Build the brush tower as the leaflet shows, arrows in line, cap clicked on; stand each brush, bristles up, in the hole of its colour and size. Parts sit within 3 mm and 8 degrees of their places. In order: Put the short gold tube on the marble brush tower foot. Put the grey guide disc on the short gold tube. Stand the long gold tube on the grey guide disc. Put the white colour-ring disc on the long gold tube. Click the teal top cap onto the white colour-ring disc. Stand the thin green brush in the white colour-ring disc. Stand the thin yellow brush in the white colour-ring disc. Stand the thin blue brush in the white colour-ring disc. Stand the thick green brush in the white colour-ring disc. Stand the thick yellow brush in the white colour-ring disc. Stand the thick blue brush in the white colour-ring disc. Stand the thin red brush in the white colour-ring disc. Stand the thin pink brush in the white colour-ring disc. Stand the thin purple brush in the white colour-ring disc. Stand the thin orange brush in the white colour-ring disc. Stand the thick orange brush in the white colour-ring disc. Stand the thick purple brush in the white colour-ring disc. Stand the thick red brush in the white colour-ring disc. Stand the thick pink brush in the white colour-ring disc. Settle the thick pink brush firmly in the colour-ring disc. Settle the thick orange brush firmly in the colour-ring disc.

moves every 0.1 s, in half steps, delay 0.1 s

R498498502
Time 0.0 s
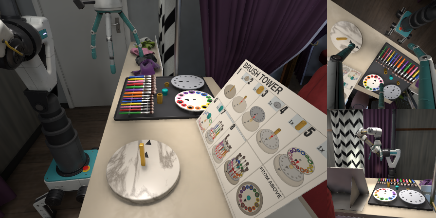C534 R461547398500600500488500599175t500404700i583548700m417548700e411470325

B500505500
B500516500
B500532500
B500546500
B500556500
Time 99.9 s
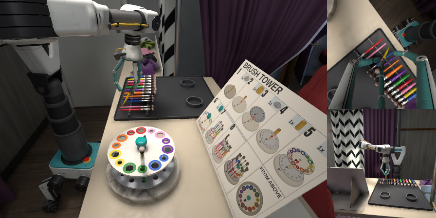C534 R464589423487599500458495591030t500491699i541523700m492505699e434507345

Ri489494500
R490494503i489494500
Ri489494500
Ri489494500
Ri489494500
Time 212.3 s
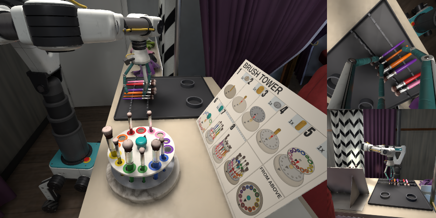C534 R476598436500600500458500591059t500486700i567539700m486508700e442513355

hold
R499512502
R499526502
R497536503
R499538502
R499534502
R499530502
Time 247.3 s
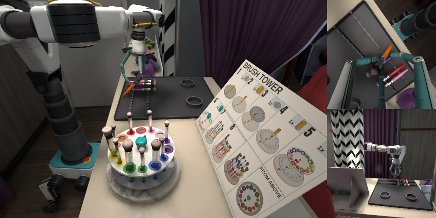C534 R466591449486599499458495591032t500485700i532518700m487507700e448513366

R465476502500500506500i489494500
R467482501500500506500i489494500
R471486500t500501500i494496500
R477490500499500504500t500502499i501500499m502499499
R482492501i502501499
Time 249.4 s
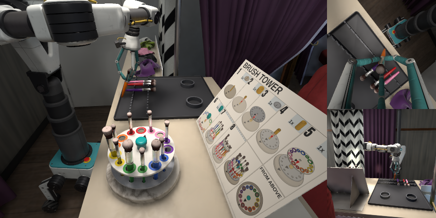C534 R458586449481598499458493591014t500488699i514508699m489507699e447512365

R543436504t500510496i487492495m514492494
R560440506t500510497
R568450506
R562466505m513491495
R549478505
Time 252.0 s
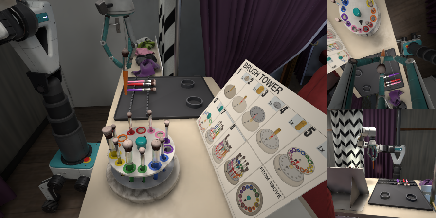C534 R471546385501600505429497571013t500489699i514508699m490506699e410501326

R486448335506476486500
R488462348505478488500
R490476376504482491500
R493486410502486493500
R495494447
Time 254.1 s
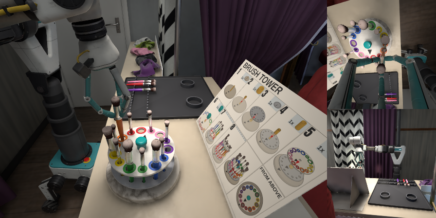C534 R470568348509599511418501557013t500489699i513508699m490507699e382515312

R499556502
R499550502
R497542503
R496530501501500498500
R496516501503500497500
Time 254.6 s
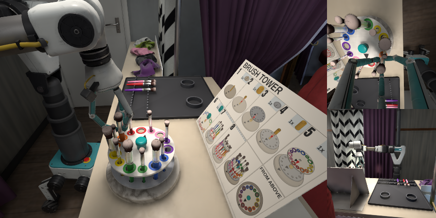C534 R470580348509599511418501557013t500489699i513508698m490507699e380518311

R496508499t500510497i486492495m515493495
Rt500511496i484491494m517492494
Rt500513495i482490493m519490492
Rt500514495i481489493m521490492
hold
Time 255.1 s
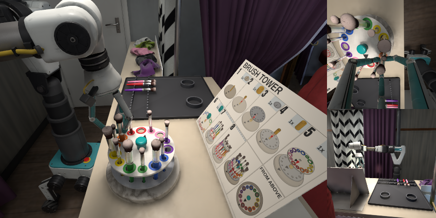C534 R470581348511599512418502557012t500490698i513508698m490506698e379518311

hold
Rt500507498i491494497m510495496
R496508501t500499500i499500500m500499500
Ri501501500m499500500
R499504502t500498500i501501500m499501500
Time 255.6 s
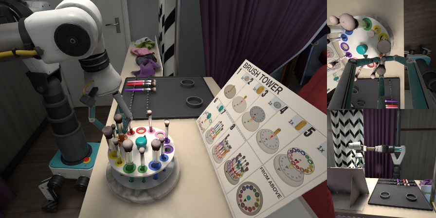C534 R470582348510599512418501557015t500488698i514509698m489506699e379518311

R499496502t500498500i501501500m499502500
R499488504t500498500i502501500m498502500
R499470502t500490500i508504500m492505500
R497444503t500484501i513507501m487507501
R497404503t500481501i516508501m484509501
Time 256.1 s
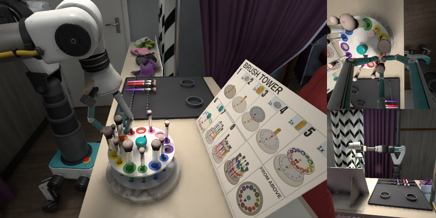C534 R470580348510599512418501557030t500480699i520513698m483511699e379518311

R497376511t500482501i516508501m484509501e518474503
R500380546499508502500t500489500i509505500e537468512
R502406589495518505500i503502500e557464517
R505448634493526506500i499499500e578468526
R507482662491530507500i499499500e592472532
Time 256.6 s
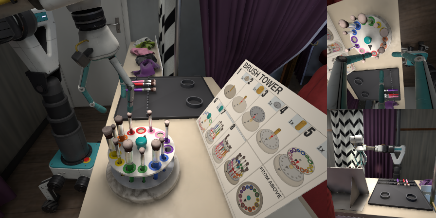C534 R471561355510599511421501561070t500459699i537521699m465521700e384514312

R506512675493528506500e601478540
R505532677495526505500e607486548
R505544677498522507500e609488554
R505552677498522507500
R505554677497520505500
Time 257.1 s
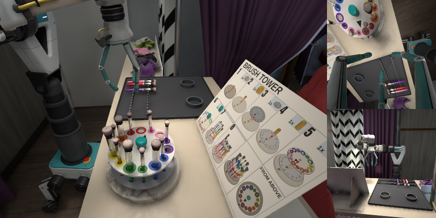C534 R472565387507600505433501574070t500459699i536521699m464521700e404509320

R505554677497520505500
R505554677499520504500
R505554677499520504500e614500607
R505554677499520504500e612504622
R505554677497520505500e606508632
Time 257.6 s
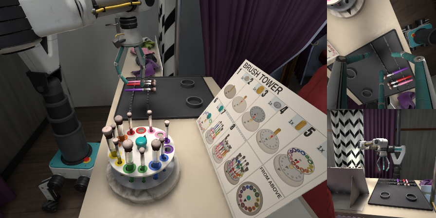C534 R473576421504600502444500583070t500459699i536521699m464521700e428508338

R505556677497520505500e598516639
R505558671499518502500
R504568645499516502500
R501576612499514502500
R499574569
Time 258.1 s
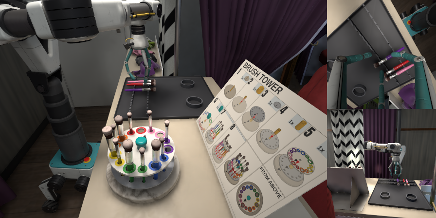C534 R475588452500600500454500589070t500459699i536521699m464521700e447510366

R498564538500506500500
R498542515
R498522507
hold
hold
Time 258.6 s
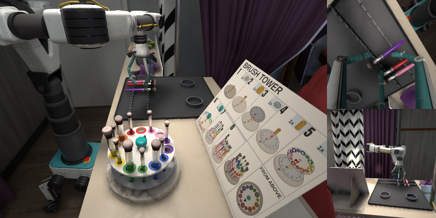C534 R475598458500600499457500590070t500459699i536521699m464521700e451516374

hold
hold
Rt500514500i520512500m513492500
hold
Rt500514500i520512499m513492500
Rt500509500i514508499m511494499
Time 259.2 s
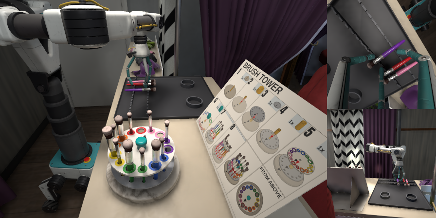C534 R475598459500600500457500590066t500472699i554532700m476514700e451516374

Ri510506500
Rt500503500i508504500
Ri505503500m501499500
hold
hold
R497514503
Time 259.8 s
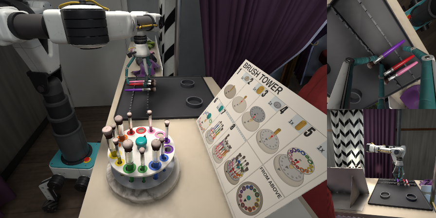C534 R475598459500600500457500590066t500480700i569540699m485509699e451516374

R495528504
R492540502
R494540502
R496536501
R497530503
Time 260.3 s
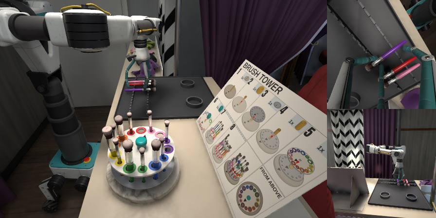C534 R474603459500600500457500590066t500480700i570540699m485509699e451519374

R497520503
hold
hold
R499500502
hold
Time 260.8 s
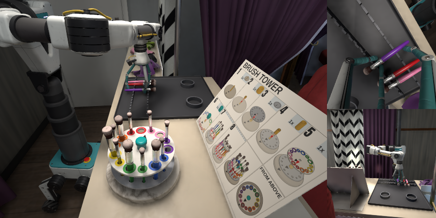C534 R474607459500600500457500590066t500480700i570540699m485509699e451521374

hold
hold
Rt500507500m506497500
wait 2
Rt500506499m504497500
Rt500508498m505495499
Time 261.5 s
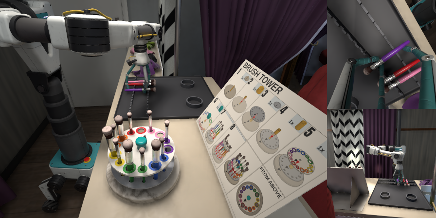C534 R474607459500600500457500590060t500484700i570540699m489507700e451521374

Rt500510497m506494498
Rt500511497m506492497
Rt500512496m506491496
Rt500499500m500499499
Rt500495502m498502501
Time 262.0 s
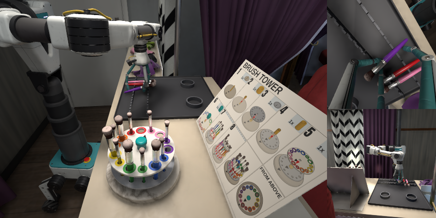C534 R474607459500600500457500590049t500494697i570540699m494502698e451521374

Rt500494502m497503501
Rt500496501
Rt500498500
Rt500499500
hold
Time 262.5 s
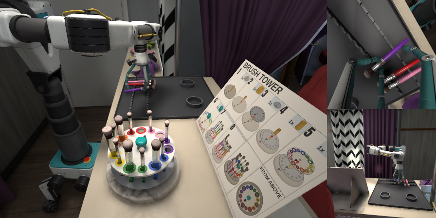C534 R474607459500600500457500590056t500487699i570540699m491505699e451521374

hold
R498492501501502502500t500498500i497498500m497502500
R500484500501502504500i492495500
R498474501500500508500i489494500
R496466501499500511500i489494500m499501500
R488456501499500511500i489494500
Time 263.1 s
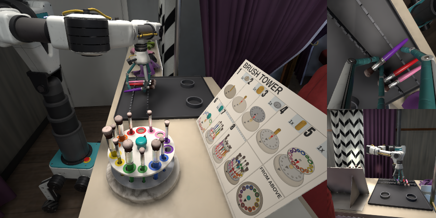C534 R474605459498600500458499591054t500485699i562536699m488507699e451521374

R479446500499500511500i489493500
R471442500499500511500i489493500
R466444499499500511500i489494500
R465450500499500511500i489494500
R462454498499500511500i489494500
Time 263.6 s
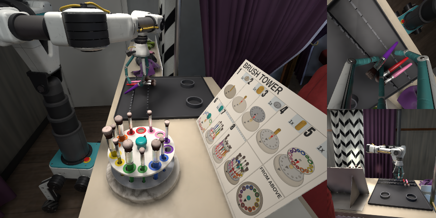C534 R470596458491600500458497591041t500485699i544525699m487508699e451518374

R460460499499500511500i490494500
R460466499498500509500i490494500
R461472501498500509500i490494500
R463478500500500506500i490494500
R467482501500500506500i490494500
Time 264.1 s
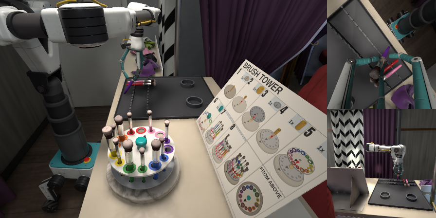C534 R463589458485599499458495591028t500485699i527516699m487508699e450515373

R471486500500500506500i490494500
R477488500t500502500i500500499m502499500
R482492501i502501500
Rt500499500i497498500m499500500
R492496502t500500499i497498500m501499499
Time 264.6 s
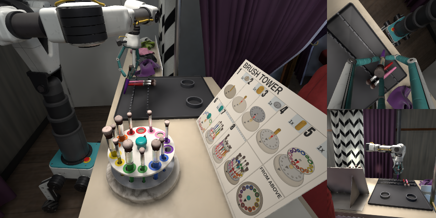C534 R457586457481598499459493591020t500486699i519511699m488507699e450515372

Ri497498500
Rt500501500
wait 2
R497500503t500503499i498499499m503498499
R499498502t500506498i493496498m508496498
R503484503t500507498i492496497m508495497
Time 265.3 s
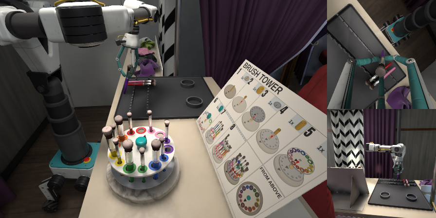C534 R457586457481598499459493591015t500487699i515508699m489506699e450514372

R511466503t500507498i490495497m509495497
R526444505t500509497i488493496m511493496
R543434504t500509497i487492495m513493495
R560440506
R568452506t500510497i487492495
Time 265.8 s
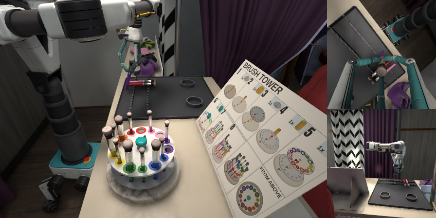C534 R461579458481598499459493591013t500489698i514508699m490505698e450511373

R564468505i486492495m513493495
R549478505t500510496i486492494m514492494
R530486504
hold
hold
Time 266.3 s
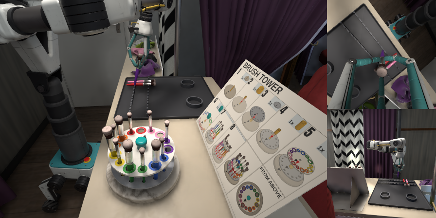C534 R471573458481598499459493591012t500489698i514508699m491506698e451508377

hold
hold
hold
R505488480
R512478455501498498500
R523464419501498496500e470478430
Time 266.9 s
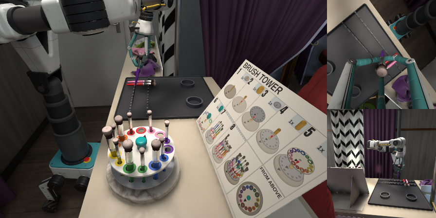C534 R472573457481598499459493591012t500489698i514508698m491506698e451508377

R528452388502498493500e460476412
R534442365502496491500e451472400
R539436352501496489500
R541434345501496489500
R542432342501496489500
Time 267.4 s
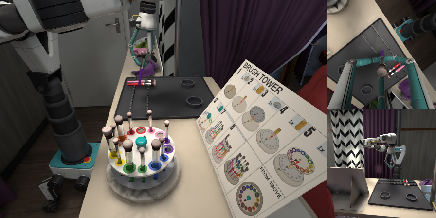C534 R479564434486599500456494590012t500489698i514508698m491506698e444504361

R542432340501496489500
R542432340501496489500
R542432340501496489500
R541432343501496489500e437472439
R542432340499496490500e440466449
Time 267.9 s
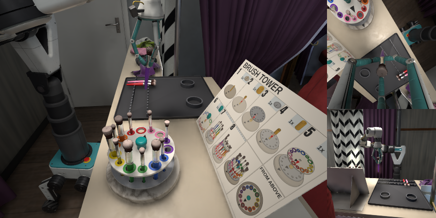C534 R489551403493600502454495588012t500489698i514508698m491506698e432500344

R542434340499496490500m515493494e444464458
R541438339501496489500
R541446337501496489500
R542458334501498489500
R542470332501498489500
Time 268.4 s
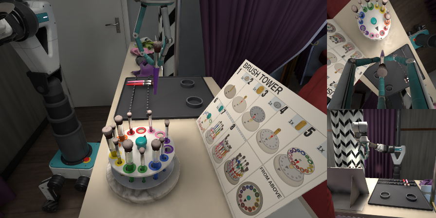C534 R498540372500600504451497587012t500489698i514508699m491506698e421495336

R538482342501498489500t500510497i483490493m517491493
R533492353499496490500t500512496i481489492m519490491
R525496383500498492500
R520496415498498494500m518490492
R511496451
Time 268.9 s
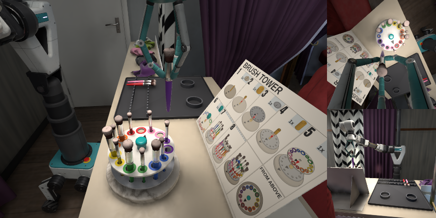C534 R506537344505600505449498586012t500489698i514508698m491506698e418495333

hold
R500496494
hold
R497498503499500498500
R497498503
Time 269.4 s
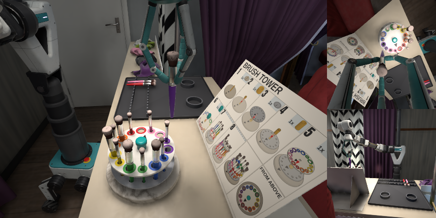C534 R507537339506600505449499586012t500489698i514508698m491505698e418495333

hold
hold
R494520500498500501500
R491548496497500503500
R486586494
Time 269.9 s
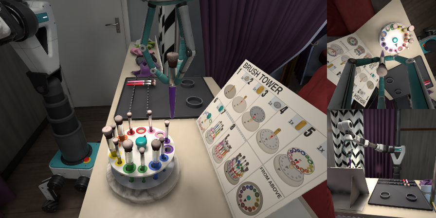C534 R507538339507600504449500586012t500489698i514508698m491505698e417495332

R486612494497500503500
R489620497
R494614500e486546479
R496602501
R497592503
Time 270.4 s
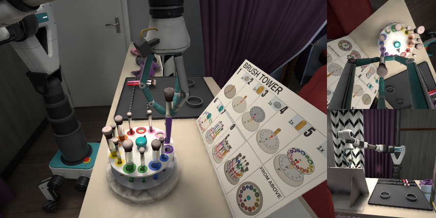C534 R505559337505600502449500586012t500489698i514508698m491505698e414504328

R497582503i480490492
R497574503
R497564503
R497556503
R497550503
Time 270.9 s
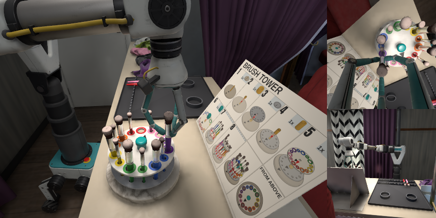C534 R505575337505600503449500586012t500489698i514508699m491505698e413510326

R497542503
R498530501502500499500
R498514499504500499500
hold
hold
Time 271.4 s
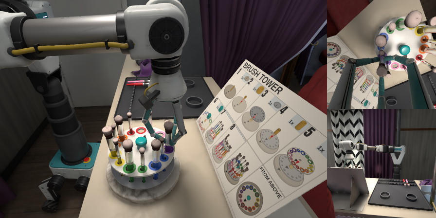C534 R505581337505600504449500586012t500489698i514508698m491505698e412513325

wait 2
R498502501t500506498i490495496m509495496
R498504501t500501500i500500501m500500501
Rt500499500i501500500m499500500
R497502503t500498500i501500500m499501500
R497494503t500497500i501501499m499501499
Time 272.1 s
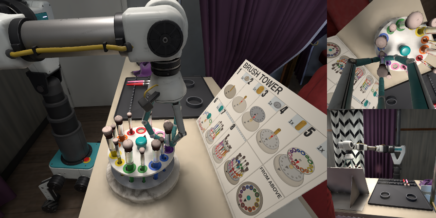C534 R505582337505600504449499586015t500488698i516509699m489506699e412514325

R497488503t500497500i502501500m498502500
R497470503t500490500i507505500m491505500
R497448503t500485501i512507501m486508501
R497412503t500482501i515509501m483510501
R496384509t500483501i515508501m484509501
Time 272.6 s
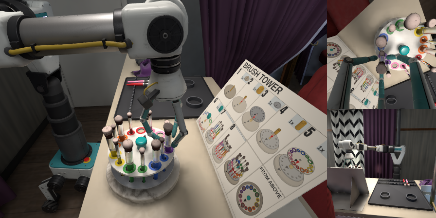C534 R505579337505600504449499586036t500476699i523513699m480511699e412513325

R491382536i508505500
R483400571499502502500i503502500e513458515
R473434612e510468512
R468464642497504503500t500499500
R462486660
